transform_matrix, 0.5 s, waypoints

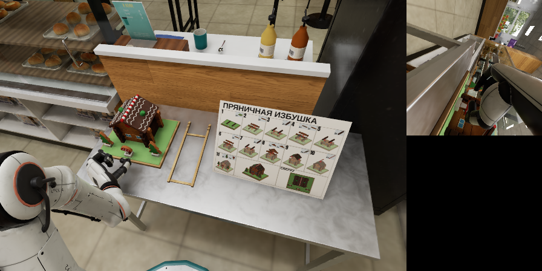R 604 129 67, 92 -20 -33, 22 97 3, 19, tips 24 39 155, 24 95 157, 9 62 105, -14 57 94, -30 55 85. Base. Camera 95 -279 837, 60 5 -80, -3 -100 -9
matrix: -0.316 0.225 0.922 0.604 0.099 0.974 -0.203 0.129 -0.944 0.027 -0.330 0.067; gripper: 0.019; thumb: 0.024 0.039 0.155; index: 0.024 0.095 0.157; middle: 0.009 0.062 0.105; ring: -0.014 0.057 0.094; little: -0.030 0.055 0.085
base: 0.000 0.000 0.000

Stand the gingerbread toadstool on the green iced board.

matrix: -0.469 0.027 0.883 0.598 0.063 0.998 0.003 0.206 -0.881 0.057 -0.469 0.112; gripper: 0.037; thumb: 0.021 0.026 0.165; index: 0.021 0.107 0.167; ring: -0.014 0.058 0.093
